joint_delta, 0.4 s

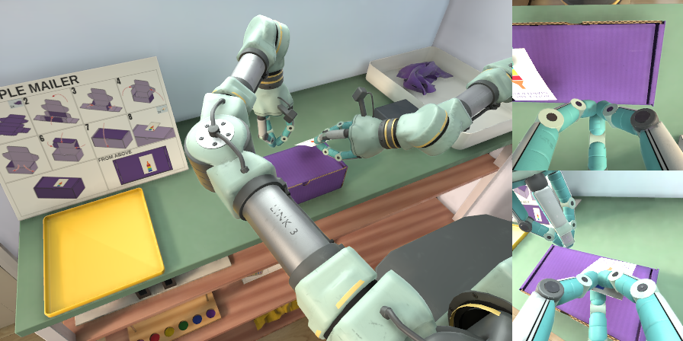R joints 92 31 -102 129 47 -78 -116, 532 3 153, 72 45 -53, 5 -79 -61, 0, tips 0 -7 146, 6 4 146, -7 5 147. L joints 91 15 -79 61 -133 128 121, 591 96 141, -13 -6 -99, -50 87 1, 0, tips 0 6 146, 7 -5 147, -7 -5 146. Torso joints 318. Base. Camera 68 387 665, 62 -29 -73, -42 -91 0

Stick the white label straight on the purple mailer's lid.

R511436507449545500511500t500507496i491494495m510494494 L500497501499500499503500t500497498i495502497m504502498 B500500500
